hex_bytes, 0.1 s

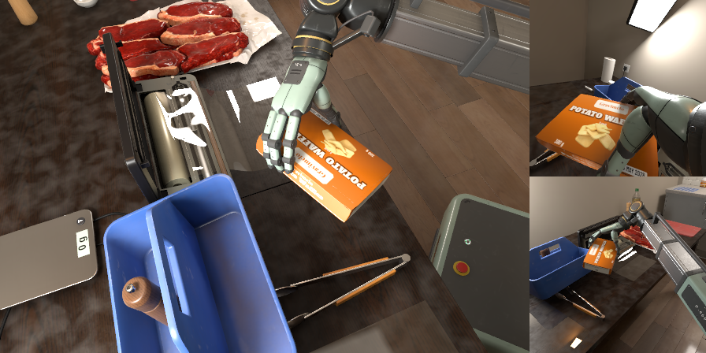R 35 526 421, 17 91 -38, -65 -18 -74, 96, tips 16 -22 118, 21 112 120, 3 111 122, -12 115 117. Camera 765, -6 82 57, 100 8 0

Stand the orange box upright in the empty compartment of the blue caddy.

7F78EB7B87E96B5737000800800800800800800800800800800800800
